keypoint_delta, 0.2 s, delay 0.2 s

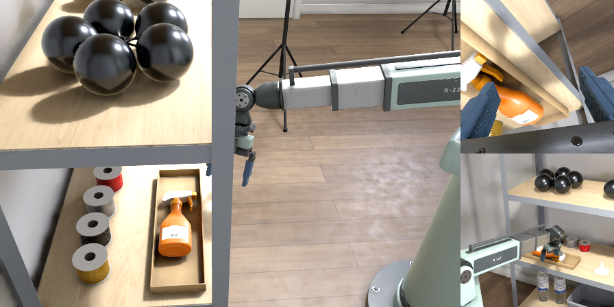R 12 807 920, -17 91 -38, 94 3 -34, 94. Camera 915, 2 62 78, 100 -2 0

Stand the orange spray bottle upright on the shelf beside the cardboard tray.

R408513450510486445522508531
